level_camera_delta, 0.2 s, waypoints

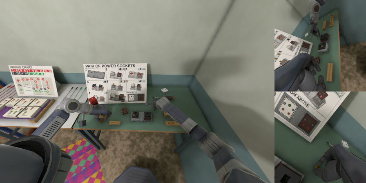R 150 669 474, -1 100 0, 0 0 100, 1, tips 15 34 124, 16 56 126, 7 44 71, -10 40 63, -21 39 57. L -216 561 311, 0 100 0, -86 0 -51, 4, tips 17 -33 107, 18 -61 108, 6 -43 74, -10 -40 66, -21 -39 60. Base. Camera 693, 0 70 71, 100 0 0

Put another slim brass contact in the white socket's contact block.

R498481499500500500499t501504499i501496499m500500500r500500500l500500500 L500500500500500500501t500500500i500500500m500499500r500500500l500500499 B500500500
